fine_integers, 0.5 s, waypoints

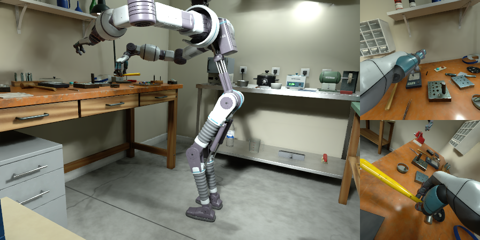R 837 -60 993, 0 5 -100, 16 99 5, 10, tips 22 43 153, 33 74 154, 9 74 154. L 710 427 1113, 39 -38 -84, -92 -16 -35, 0, tips 83 -118 98, 33 -100 130, 7 -105 137. Base. Camera -544 1629 1069, 43 -88 -21, -90 -44 4
83681,-5966,99258,-2512,-31285,-786,1034,2182,4309,15290,3312,7411,15397,908,7356,15438,70992,42691,111307,22090,-20174,8885,0,8324,-11817,9844,3295,-10028,12982,703,-10510,13723,0,0,0

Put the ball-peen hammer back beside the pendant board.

83538,-6387,94266,-2118,-31265,-57,0,2366,7582,13901,3058,5934,14821,795,5973,14789,70985,42665,111340,22091,-20166,8891,0,8338,-11802,9856,3297,-9995,12973,699,-10552,13737,-12,1,1
